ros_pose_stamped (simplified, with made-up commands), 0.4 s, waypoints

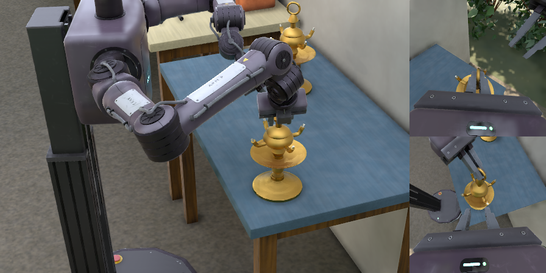R 474 -217 1094, 3 57 -82, 100 3 6, 33. L 488 -95 1065, 58 -54 -61, -68 -73 0, 6. Base. Camera 307 -1537 1910, -1 84 -54, 100 -1 -4
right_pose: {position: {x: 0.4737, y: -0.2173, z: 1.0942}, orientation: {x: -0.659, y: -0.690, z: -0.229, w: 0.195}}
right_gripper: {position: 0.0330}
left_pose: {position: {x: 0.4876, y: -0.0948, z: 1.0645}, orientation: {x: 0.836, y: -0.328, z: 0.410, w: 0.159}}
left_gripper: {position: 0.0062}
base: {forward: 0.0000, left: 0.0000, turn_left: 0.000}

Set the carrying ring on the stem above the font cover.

right_pose: {position: {x: 0.4741, y: -0.2176, z: 1.0938}, orientation: {x: -0.659, y: -0.690, z: -0.228, w: 0.195}}
left_pose: {position: {x: 0.4878, y: -0.0952, z: 1.0640}, orientation: {x: 0.837, y: -0.326, z: 0.411, w: 0.156}}
left_gripper: {position: 0.0302}
base: {forward: -0.0002, left: 0.0006, turn_left: 0.000}
